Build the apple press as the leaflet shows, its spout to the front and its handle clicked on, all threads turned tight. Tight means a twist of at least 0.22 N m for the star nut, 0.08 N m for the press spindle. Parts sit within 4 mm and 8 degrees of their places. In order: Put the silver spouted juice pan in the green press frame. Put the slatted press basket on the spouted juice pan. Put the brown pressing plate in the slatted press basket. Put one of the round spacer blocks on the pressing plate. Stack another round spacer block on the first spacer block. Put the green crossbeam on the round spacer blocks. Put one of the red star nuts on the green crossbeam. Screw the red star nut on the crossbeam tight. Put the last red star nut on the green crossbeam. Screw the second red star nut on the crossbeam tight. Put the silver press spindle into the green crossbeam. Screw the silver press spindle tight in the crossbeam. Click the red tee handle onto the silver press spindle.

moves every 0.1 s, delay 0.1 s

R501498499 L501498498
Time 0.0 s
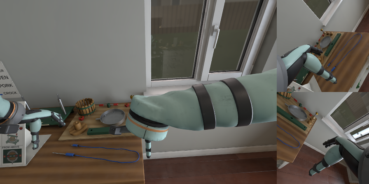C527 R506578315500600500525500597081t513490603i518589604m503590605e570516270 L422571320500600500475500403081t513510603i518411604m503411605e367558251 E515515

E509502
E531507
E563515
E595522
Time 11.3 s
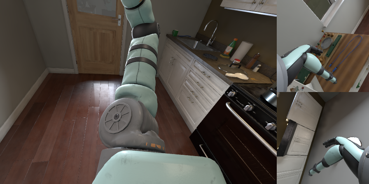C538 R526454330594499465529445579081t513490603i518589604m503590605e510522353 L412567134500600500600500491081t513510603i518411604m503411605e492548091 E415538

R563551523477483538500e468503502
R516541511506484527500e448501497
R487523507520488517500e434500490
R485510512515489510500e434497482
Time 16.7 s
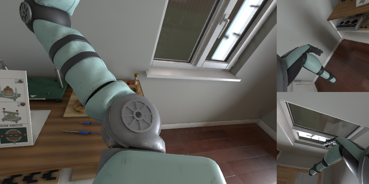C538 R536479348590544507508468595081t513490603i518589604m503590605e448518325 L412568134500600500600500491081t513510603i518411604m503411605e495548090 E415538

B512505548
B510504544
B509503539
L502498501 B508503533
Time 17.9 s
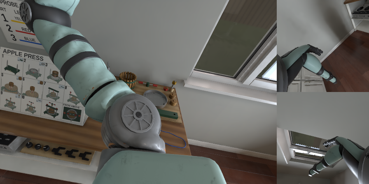C538 R536478348589544507508468594081t513490603i518589604m503590605e448518330 L412568134500600501600500492081t513510603i518411604m503411605e490548093 E415538

B529467500
B534462500
B534462500
B530466500
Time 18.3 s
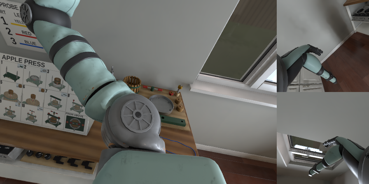C538 R536479349590544507508469595081t513490603i518589604m503590605e449518329 L412567134501600500600499491081t513510603i518411604m503411605e490547093 E415538

B523474500
B513485500
hold
hold
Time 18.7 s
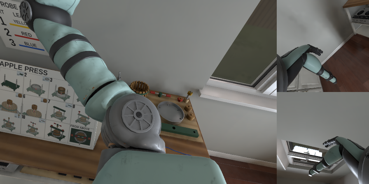C539 R537479347590544507508469595081t513490603i518589604m503590605e452517325 L413567133501600500600499491081t513510603i518411604m503411605e494548089 E415538

hold
hold
hold
hold
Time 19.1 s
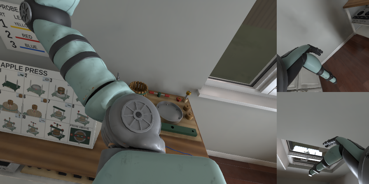C538 R536478348589544507508468594081t513490603i518589604m503590605e450518328 L412568134500600500600500492081t513510603i518411604m503411605e492548091 E415538

hold
hold
hold
hold
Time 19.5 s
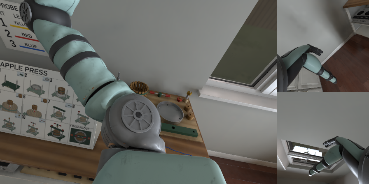C538 R536479348589544507508468595081t513490603i518589604m503590605e450518327 L412567134500600500600500491081t513510603i518411604m503411605e492548091 E415538

R501506502498497501500t500505501i500495501m500494500
R502514504496494502500t500511501i500489501m500489500
R504522505493491504500t500511501i500488501m500488500
R505529506491488506500t500513500i500488500m500488500
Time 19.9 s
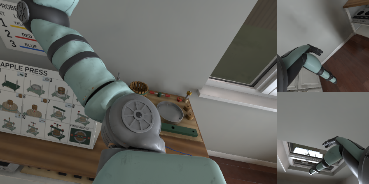C538 R537483349588546511503473596073t513496605i518581606m503582605e449517325 L412567134500600500600500491081t513510603i518411604m503411605e492548091 E415538

R505532507491487506500i500494500
R505533507490486506500t500512500i500493500m500496500
R505534507490486506500t500502500i500499500
R505534508490486507500t500506500i500497500m500498500
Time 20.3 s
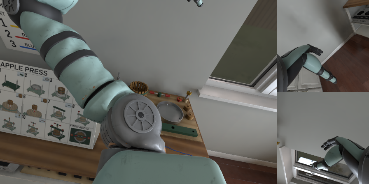C538 R538498352580556521484486598051t513509604i518572606m503573605e449513320 L412568134500600500600500492081t513510603i518411604m503411605e492548091 E415538

R505534508490486507500t501520497i500488499m500491499
R506533508490486506500t499500500i500498500m500498500
R506533508490486506500t500496500m500498500
R505534508490486507500
